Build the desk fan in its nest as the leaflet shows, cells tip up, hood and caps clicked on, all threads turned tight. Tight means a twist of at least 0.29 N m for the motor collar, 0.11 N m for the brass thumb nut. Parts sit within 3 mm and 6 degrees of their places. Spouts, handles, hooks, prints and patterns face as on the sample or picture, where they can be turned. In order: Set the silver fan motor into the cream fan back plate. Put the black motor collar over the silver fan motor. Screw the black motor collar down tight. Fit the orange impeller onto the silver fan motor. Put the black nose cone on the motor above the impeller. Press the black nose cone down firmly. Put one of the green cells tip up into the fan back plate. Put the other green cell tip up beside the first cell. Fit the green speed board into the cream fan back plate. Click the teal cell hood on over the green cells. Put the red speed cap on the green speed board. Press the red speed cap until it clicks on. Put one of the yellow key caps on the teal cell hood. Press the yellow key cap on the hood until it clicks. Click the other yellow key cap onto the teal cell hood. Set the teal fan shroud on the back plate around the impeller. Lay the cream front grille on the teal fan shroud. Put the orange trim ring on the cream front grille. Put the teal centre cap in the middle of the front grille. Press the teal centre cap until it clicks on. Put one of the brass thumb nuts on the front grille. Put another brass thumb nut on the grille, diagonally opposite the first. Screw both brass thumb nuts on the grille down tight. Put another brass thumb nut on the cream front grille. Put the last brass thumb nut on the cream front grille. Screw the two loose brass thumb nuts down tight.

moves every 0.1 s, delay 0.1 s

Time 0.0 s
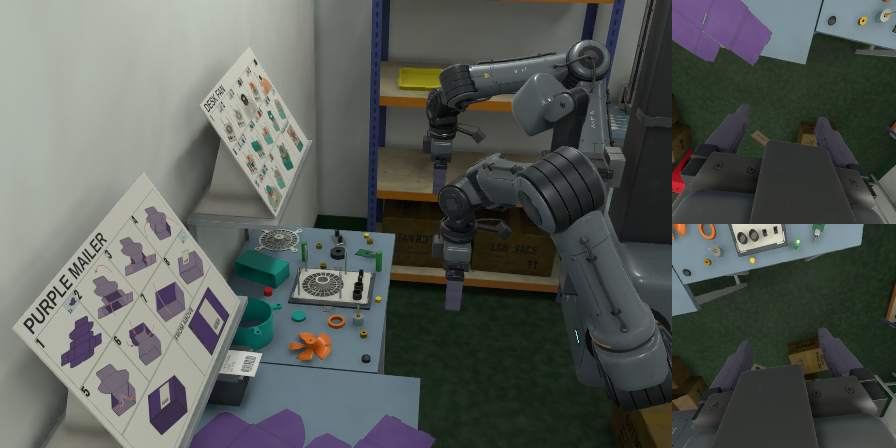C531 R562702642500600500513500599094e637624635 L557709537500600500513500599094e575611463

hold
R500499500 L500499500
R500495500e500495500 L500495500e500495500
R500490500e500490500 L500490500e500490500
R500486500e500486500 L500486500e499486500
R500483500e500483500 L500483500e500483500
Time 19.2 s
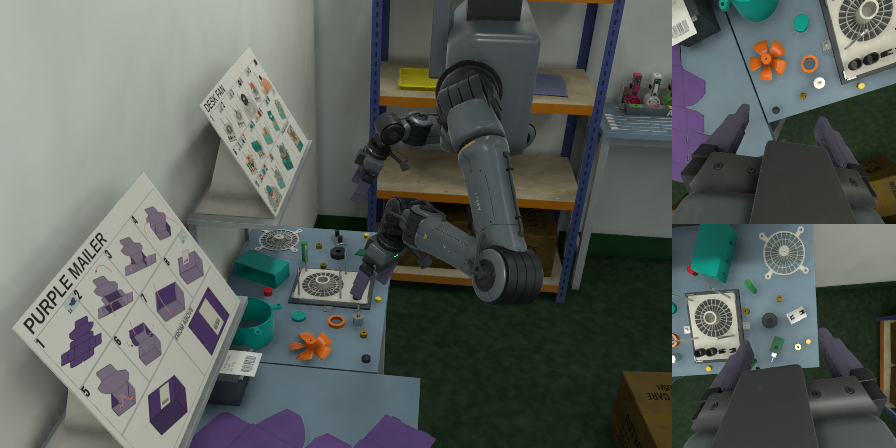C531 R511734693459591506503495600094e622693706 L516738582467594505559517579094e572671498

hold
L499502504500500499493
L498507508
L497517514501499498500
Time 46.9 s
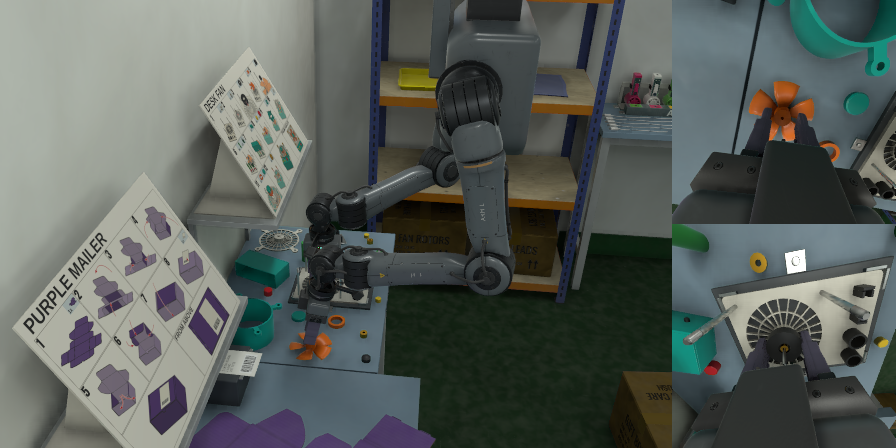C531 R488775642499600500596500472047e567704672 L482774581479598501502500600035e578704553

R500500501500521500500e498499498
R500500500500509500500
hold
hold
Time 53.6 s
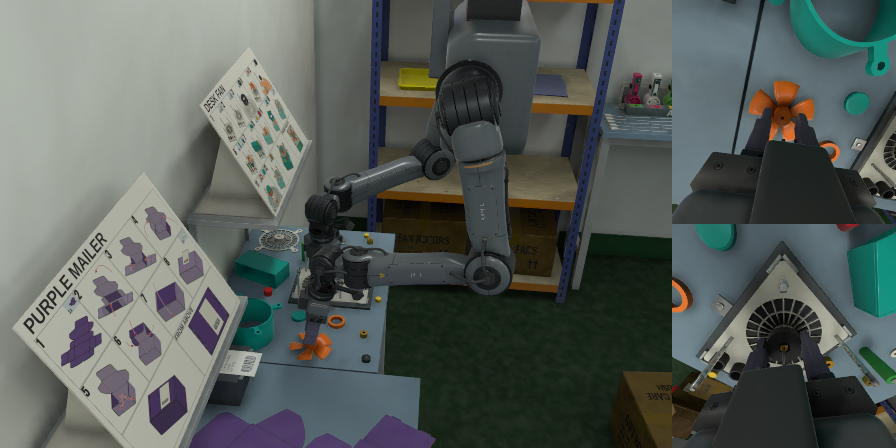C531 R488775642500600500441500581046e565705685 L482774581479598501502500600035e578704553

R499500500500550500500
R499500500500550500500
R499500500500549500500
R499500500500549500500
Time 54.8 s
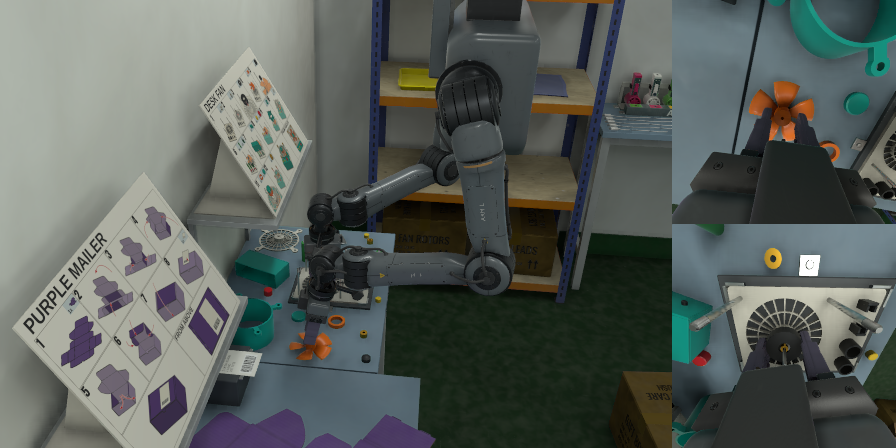C531 R488775642500600500599500488046e568705674 L482774581479598501502500600035e578704553

R500500501500544500500e497498491
R500500501500534500500e499500499
R500500500500521500500
R500500500500509500500
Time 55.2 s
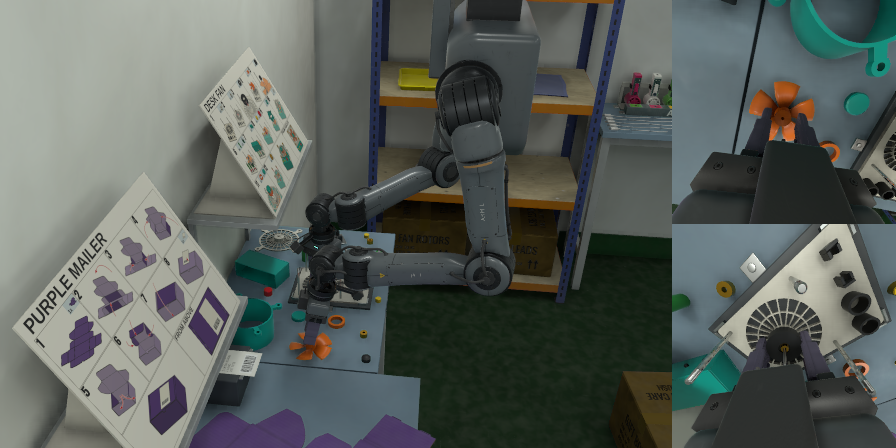C531 R488775642500600500575500434046e567704671 L482774581479598501502500600035e578704553

hold
hold
R500500500500499500511
hold
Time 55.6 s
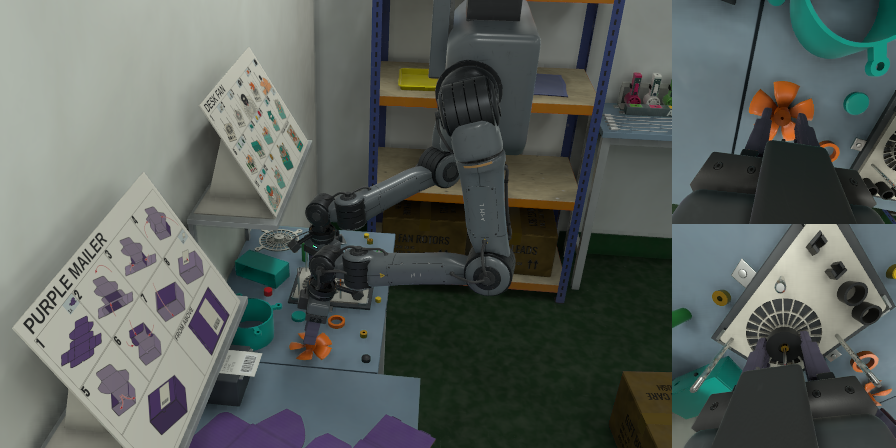C531 R488775642500600500572500431046e567704671 L482774581479598501502500600035e578704553

hold
R500500500500500500500
hold
hold
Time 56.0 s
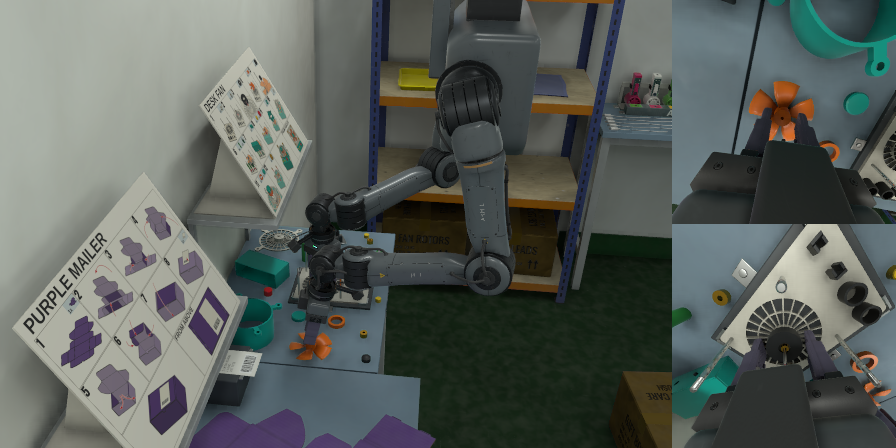C531 R488775642500600500572500431057e567704671 L482774581479598501502500600035e578704553

R500500500500494500500
R500500500500483500500
R500500500500470500500
R500500500500458500500
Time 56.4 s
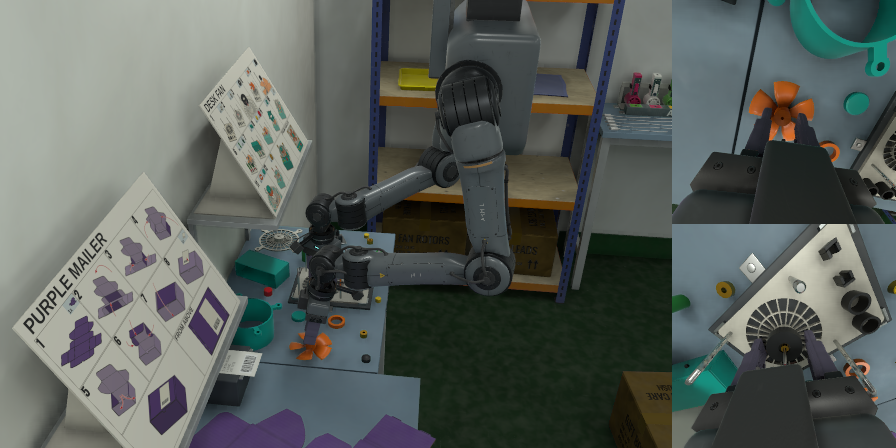C531 R488775642500600500588500452057e567704673 L482774581479598501502500600035e578704553

R500500501500451500500
R500500500500448500500
R500500500500448500500
R500500500500449500500
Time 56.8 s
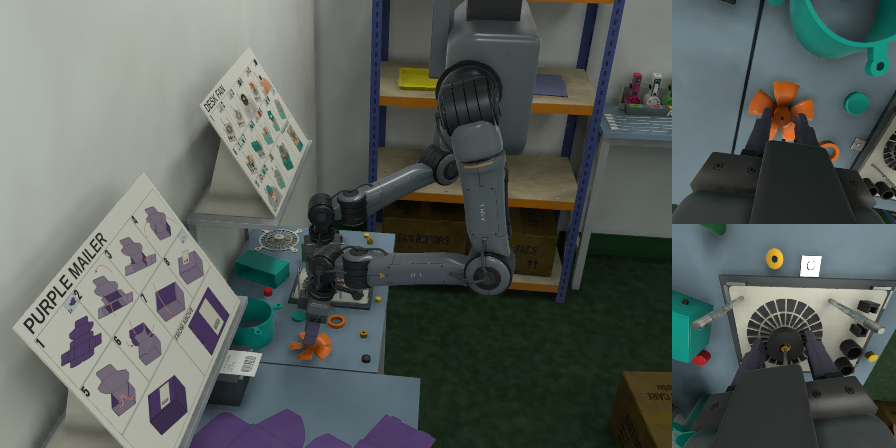C531 R488775642500600500596500528057e568705679 L482774581479598501502500600035e578704553

R500500500499449500500
R500500500499449500500
R501501501500448500500
R500500501500448500500
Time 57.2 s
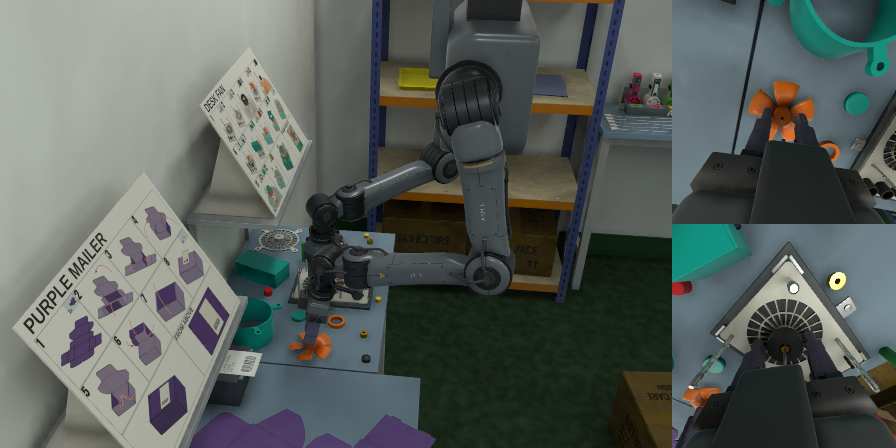C531 R488776642500600500547500588057e568706683 L482774581479598501502500600035e578704553

R499499500500449499500
R499500499500448500500e490499506
R500500500500448500500
R501500501500449500500
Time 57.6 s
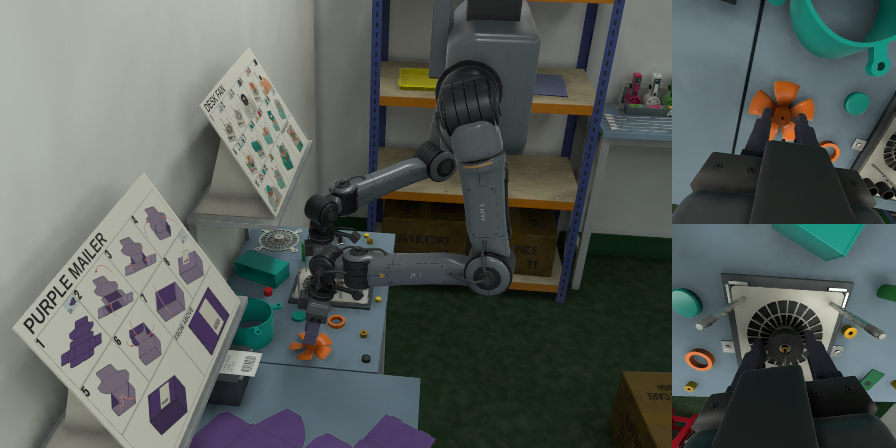C531 R488776642500600500469500595057e565705685 L482774581479598501502500600035e578704553

R500500500500449500500
R500500499500448499500
R499500500500448499500
R499500500500449500500
